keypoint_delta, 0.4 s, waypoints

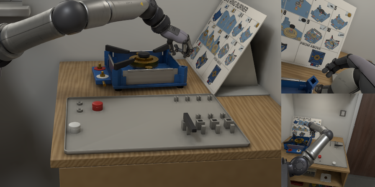R 137 422 1485, 11 92 38, 96 0 -29, 25, tips 12 21 105, 20 58 106, 5 58 105, -8 34 56. Base. Camera 549, 1 36 93, 100 -2 0

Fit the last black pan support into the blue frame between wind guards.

R523515339477501491480501511t500501500i500499500m500500500r500500500
